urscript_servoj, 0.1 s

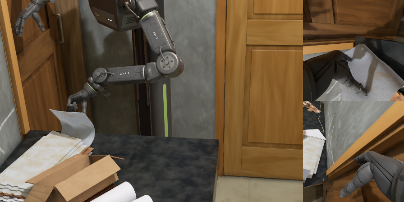R joints 129 18 -114 115 81 -68 98, 471 5 1200, 0 0 -100, 100 0 0, 81, tips 13 -10 103, 18 89 104, 3 90 105, -11 90 102, -24 88 86. L joints -4 49 -41 120 -9 -43 -6, 418 207 870, 57 40 -72, -51 86 7, 60, tips 13 11 103, 12 -88 104, 5 -36 63, -8 -33 55, -18 -33 50. Torso joints 836. Camera 1120 1870 1791, -49 -75 -44, -82 57 -5
servoj([2.2433, 0.3103, -1.9888, 2.0019, 1.4159, -1.1896, 1.7158]) # right
rq_move(0) # right
set_thumb([0.013, -0.010, 0.103]) # right
set_index([0.018, 0.089, 0.104]) # right
set_middle([0.003, 0.090, 0.105]) # right
set_ring([-0.011, 0.090, 0.102]) # right
set_little([-0.024, 0.088, 0.086]) # right
servoj([-0.0660, 0.8589, -0.7164, 2.1000, -0.1551, -0.7570, -0.1051]) # left
rq_move(64) # left
set_thumb([0.013, 0.011, 0.103]) # left
set_index([0.012, -0.088, 0.104]) # left
set_middle([0.005, -0.036, 0.063]) # left
set_ring([-0.008, -0.033, 0.055]) # left
set_little([-0.018, -0.033, 0.050]) # left
set_torso([0.836])

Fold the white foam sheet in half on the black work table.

servoj([-0.1096, 0.8463, -0.7055, 2.0503, -0.1753, -0.6686, -0.0636]) # left
set_index([0.012, -0.089, 0.104]) # left
